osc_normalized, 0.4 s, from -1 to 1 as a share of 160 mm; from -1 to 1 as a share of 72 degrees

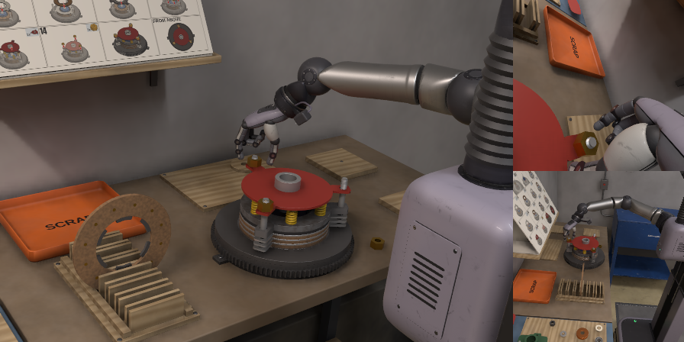R 641 -152 137, 1 0 -100, 79 61 1, 29, tips 13 11 105, 13 68 106, 5 37 63, -8 34 55. Base. Camera -341 631 676, 71 -57 -41, -60 -80 8

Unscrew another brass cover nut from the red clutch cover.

[0.150, 0.005, 0.004, 0.000, 0.000, 0.000, 0.26, 0.000, 0.000, 0.000, 0.000, 0.000, 0.000, 0.000, 0.000, 0.000, 0.000, 0.000, 0.000, 0.000, 0.000, 0.000]
